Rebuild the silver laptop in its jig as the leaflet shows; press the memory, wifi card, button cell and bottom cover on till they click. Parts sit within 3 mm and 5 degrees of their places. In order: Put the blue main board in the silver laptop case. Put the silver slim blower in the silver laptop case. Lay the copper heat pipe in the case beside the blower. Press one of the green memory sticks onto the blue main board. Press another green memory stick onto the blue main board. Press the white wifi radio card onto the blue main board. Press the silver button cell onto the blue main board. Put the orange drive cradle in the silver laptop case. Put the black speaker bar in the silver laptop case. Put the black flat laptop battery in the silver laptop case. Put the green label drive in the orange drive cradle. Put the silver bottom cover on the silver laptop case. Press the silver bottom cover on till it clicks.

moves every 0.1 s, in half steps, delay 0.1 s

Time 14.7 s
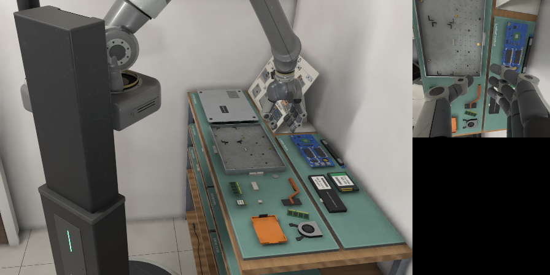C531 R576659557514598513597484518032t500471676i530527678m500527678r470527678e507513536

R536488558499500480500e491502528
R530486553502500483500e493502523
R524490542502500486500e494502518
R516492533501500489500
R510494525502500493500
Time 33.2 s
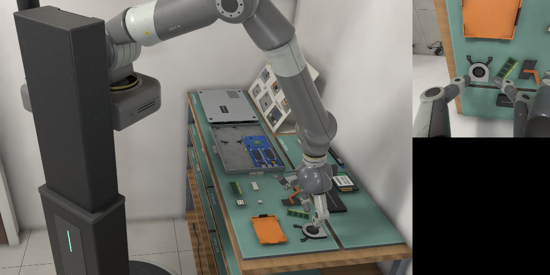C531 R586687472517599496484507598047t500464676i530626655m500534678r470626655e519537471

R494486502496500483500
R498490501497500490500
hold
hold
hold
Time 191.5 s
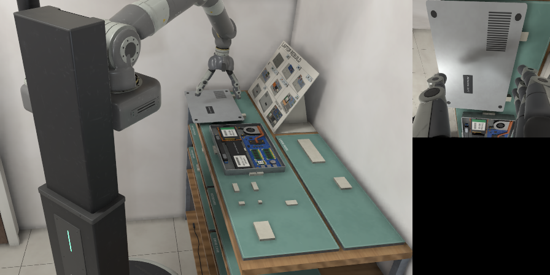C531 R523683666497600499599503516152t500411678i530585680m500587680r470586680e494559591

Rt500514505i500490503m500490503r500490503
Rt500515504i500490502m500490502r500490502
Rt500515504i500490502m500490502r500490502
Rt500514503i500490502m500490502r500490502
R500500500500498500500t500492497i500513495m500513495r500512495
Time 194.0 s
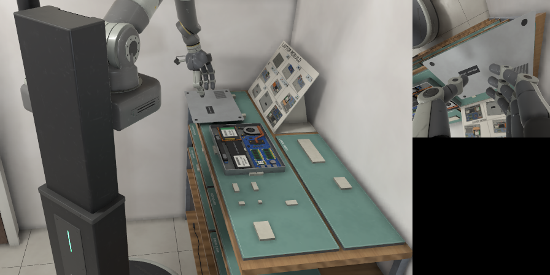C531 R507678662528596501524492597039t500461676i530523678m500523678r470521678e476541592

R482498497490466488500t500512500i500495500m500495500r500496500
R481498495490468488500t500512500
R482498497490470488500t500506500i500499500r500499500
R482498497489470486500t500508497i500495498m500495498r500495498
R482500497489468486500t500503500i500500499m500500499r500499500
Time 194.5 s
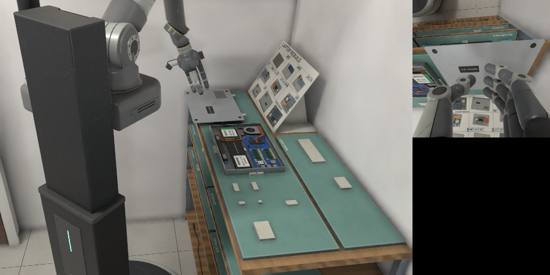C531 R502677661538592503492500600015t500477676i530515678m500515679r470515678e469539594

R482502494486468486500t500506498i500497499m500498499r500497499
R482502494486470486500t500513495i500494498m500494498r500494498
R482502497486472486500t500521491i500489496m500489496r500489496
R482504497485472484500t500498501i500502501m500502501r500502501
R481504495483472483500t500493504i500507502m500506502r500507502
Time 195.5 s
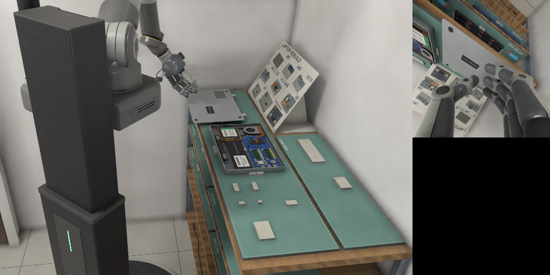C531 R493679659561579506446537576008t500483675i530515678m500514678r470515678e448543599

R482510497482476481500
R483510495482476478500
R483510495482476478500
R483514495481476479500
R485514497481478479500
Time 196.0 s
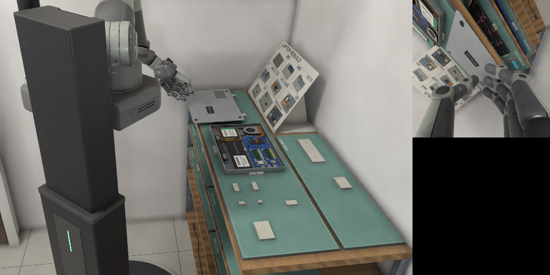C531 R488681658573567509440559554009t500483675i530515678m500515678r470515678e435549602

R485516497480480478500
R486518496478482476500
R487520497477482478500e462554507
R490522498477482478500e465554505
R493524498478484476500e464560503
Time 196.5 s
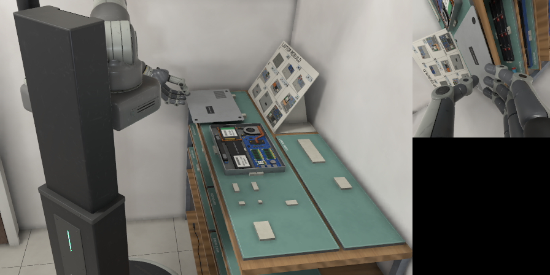C531 R485686657584554511446579528009t500483675i530515678m500515678r470515678e423561604

R493526498478486476500
R493526498477486475500
R493526498478486476500
R493520498482488481500
R496514498486492486500
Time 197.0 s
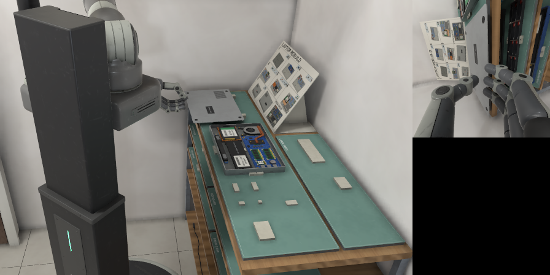C531 R483692657592536514463593502009t500483675i530515678m500515678r470515678e414579604

R499508498494496492500
hold
R500500500
hold
R500502500
R510514500
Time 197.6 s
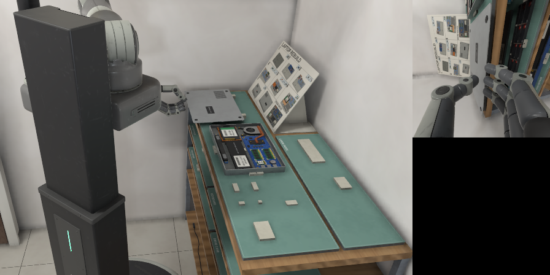C531 R482694657594531515469595495009t500483675i530515678m500515678r470515678e411584603

R520526502499498498500
R528524503
R529514505
R529506505
R525500506
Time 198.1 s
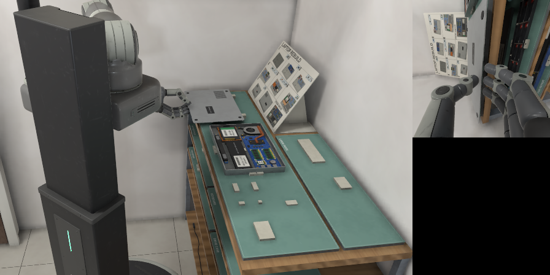C531 R488699658594530515470595494009t500483675i530515678m500515678r470515678e414589603

R521498504
R518498503
R511498501
hold
hold
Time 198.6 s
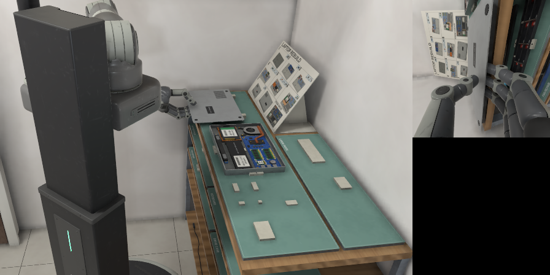C531 R493699659594531516470595494009t500483675i530515678m500515678r470515678e417590604

Rt500503500i500497500m500496500r500497500
Rt500504500i500496500m500495500r500496500
hold
Rt500504500i500496500m500500499r500496500
Rt500504500i500496500m500502499r500496500
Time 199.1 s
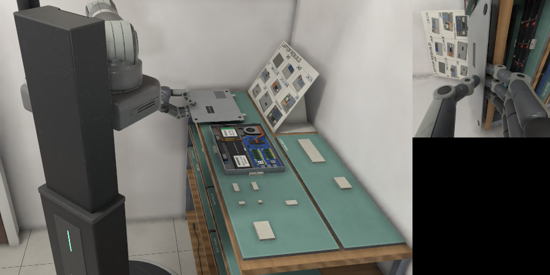C531 R493699659594531516470595494002t500486675i530512678m500511678r470512678e417589604

Rt500504500i500496500m500502500r500496500
Rt500504498i500498499m500497499r500498499
Rt500516492i500492496m500490497r500492496
Rt500527484i500485493m500484494r500485493
Rt500529482i500484492m500484493r500483492
Ri500483492
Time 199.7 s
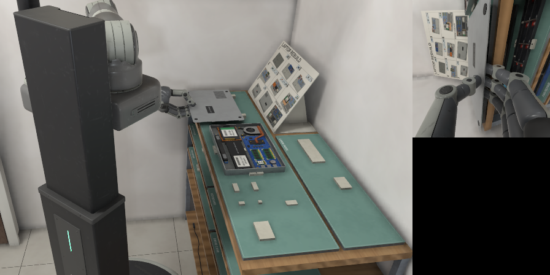C531 R493699658594530516470595494000t500490674i530509677m500509677r470509677e417589604

Rt500528483
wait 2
R500488500500500497500
R497478500502500493500
R497474500504500486500
R499474498504500479500
R499476498502500478500
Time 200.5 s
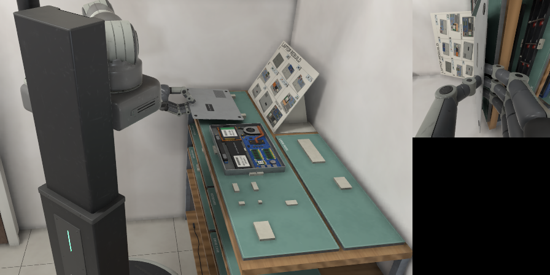C531 R493694658596523516478597496000t500490674i530509677m500509677r470509677e414590603

R497476500504500476500
R499474498506500475500
R501474492504500473500
R508474465504500476500
R518474437503500482500e481498492
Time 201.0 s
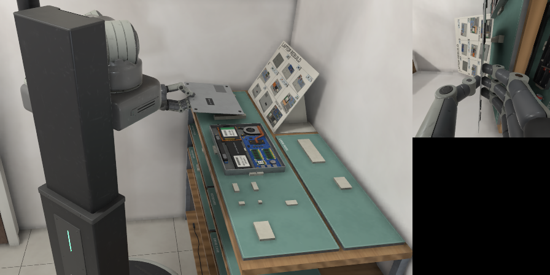C531 R493687657599501517499600499000t500490675i530508677m500509676r470509677e408600600

R528480416e481480495
R533486407e486476498
R532488402
R532490402
R533490404
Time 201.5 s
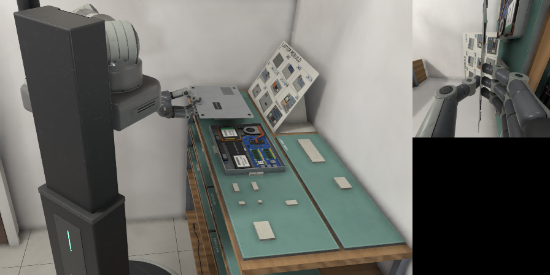C531 R500682633598496518504600500000t500490675i530508677m500509676r470509677e403594599

R535492403
R536494404
R536496404
R536498404
R536498404e513522503
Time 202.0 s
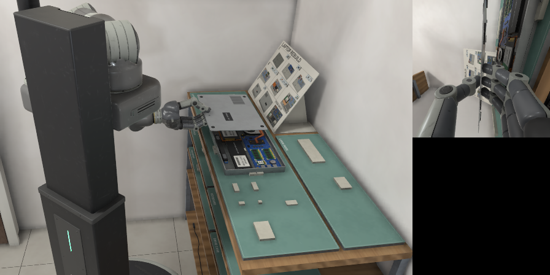C531 R510681606598495517505600500000t500490675i530508677m500509676r470509677e402593598

R538498403
R539500405
R537502411498502507500
R534506418497502515500
R528508436497502518500i500485493
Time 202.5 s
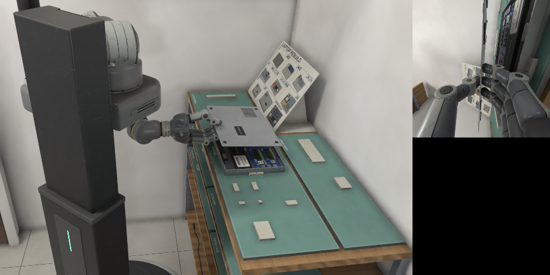C531 R520681581599499517501600500000t500490675i530508677m500509676r470509677e405600599

R520506458497502515500
R508502481499502508500
hold
R500500500
R500500500500500500500
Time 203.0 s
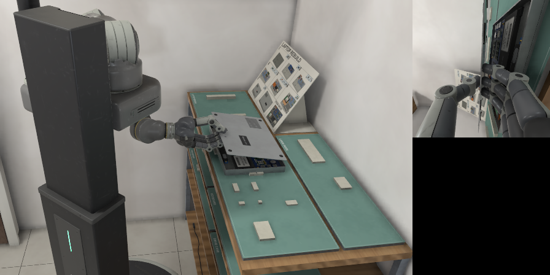C531 R524683573598509516491600498000t500490675i530508677m500509676r470509677e409598601

hold
R500498500
R502500499
R503510500501500502500
R504518502499500506500
R504514502499500508500
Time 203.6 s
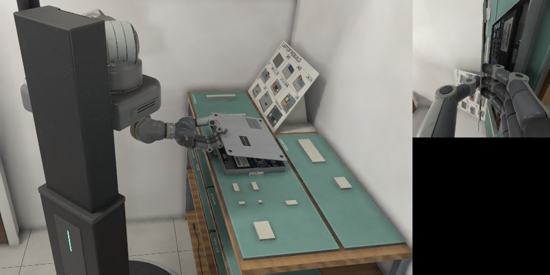C531 R524684573598510516490599498000t500490675i530508677m500509676r470509677e409599601

R501504502499500511500
R500502500497500513500
R500502497497500513500
R500502500497500513500
R500500500497500513500
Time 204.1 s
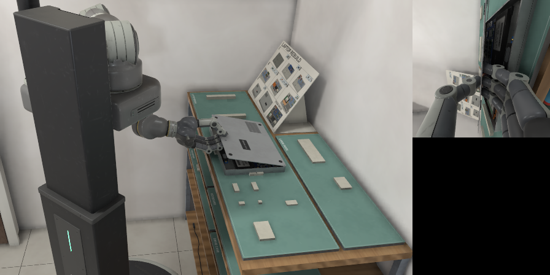C531 R524686573596521516479598496000t500490674i530509677m500509676r470509677e412594602

R500502500498500514500
R502502499498500514500
R500502500497500513500
R500504500497500513500
R500504500498500510500
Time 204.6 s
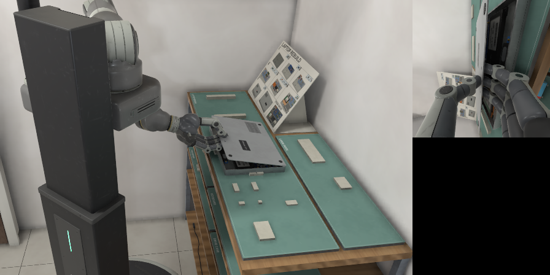C531 R524687573593533516467594495000t500490674i530509677m500509676r470509677e416586604

R502502499498500507500
R502504499499500506500
R503504500499500506500
hold
hold
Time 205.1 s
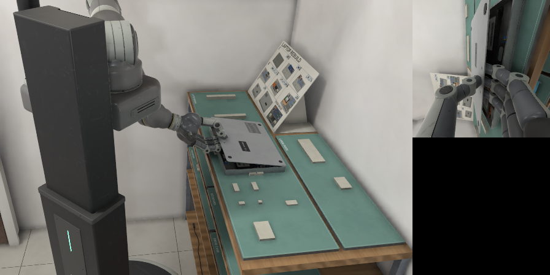C531 R524688573590540515461592493000t500490674i530509677m500509677r470509677e418582605

hold
Rt500487500i500503500m500503500r500503500
Rt500476504i500505500m500505500r500505500
Rt500469506i500507500m500507500r500507500
Rt500469505i500505500m500504500
Rt500469502i500503501m500501501r500502501
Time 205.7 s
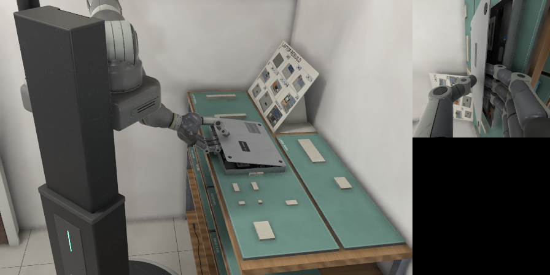C531 R524688573590540515460592493016t500473677i530512677m500512676r470512677e419582605

R500502500t500468499i500499501m500498501r500499501
Rt500468497i500496502m500495502r500496502
Rt500475497i500494501m500493501r500494501
Rt500481497i500492500m500492499r500492500
Rt500488498i500497499m500493497r500497499
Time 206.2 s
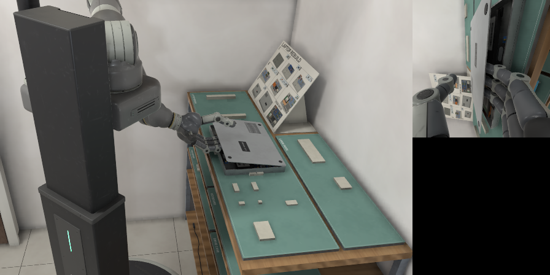C531 R524688573590541515460591493058t500429678i530511678m500511678r470511679e419582605

Ri500501499m500498497r500501499
Ri500503499m500505498r500503499
Ri500503500m500509499
Ri500502500m500509499r500502500
Rm500506501
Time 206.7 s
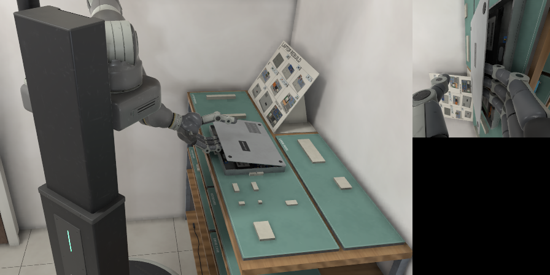C531 R524688573590540515460592493069t500418676i530510677m500511676r470510677e419582605

Ri500501499m500503502r500501499
R500500500499500506500i500500499m500498503
R503500500499500511500m500493501
R504500499499500511500i500498499m500492501r500499499
R502500499499500511500i500497499m500497500r500497499
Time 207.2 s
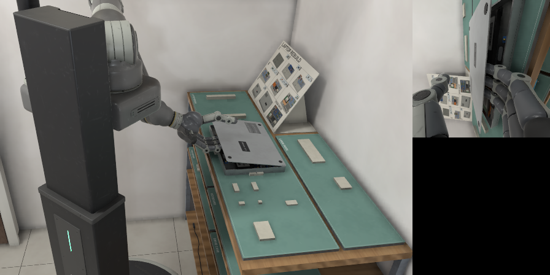C531 R524688574588544515456590493071t500418676i530512677m500512677r470512677e421579606

R500498500497500513500i500499500m500500499r500499500
R503498500497500513500m500503498
R503498500499500511500m500505498
R503498500499500511500m500505498r500500501
R501500502497500513500i500500501m500502500
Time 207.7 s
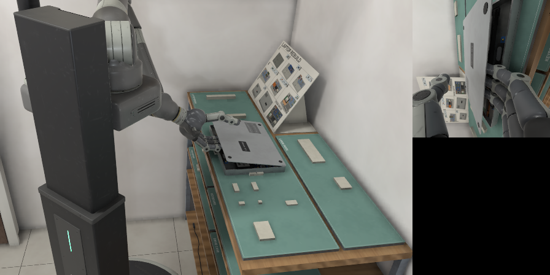C531 R525688573583554514447584491070t500418676i530511677m500511676r470511677e427571606

R503500500497500513500m500499501
R503498500499500511500i500500501m500497501
R502498499497500513500i500499500
R502498499497500513500i500498499r500498499
R503500500499500511500i500499499m500498500r500497498
